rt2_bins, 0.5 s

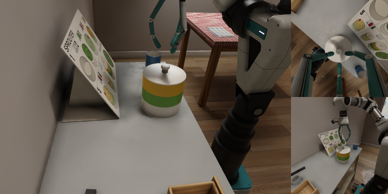R 373 20 1093, 2 -5 -100, 34 -94 6, 43, tips 0 -28 199, 24 14 199, -24 14 199. Camera 504 636 1336, -9 -81 -58, -100 7 6

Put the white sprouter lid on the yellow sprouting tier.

1 128 128 128 128 128 128 192 128 128 128 128 128 128 128 128 128
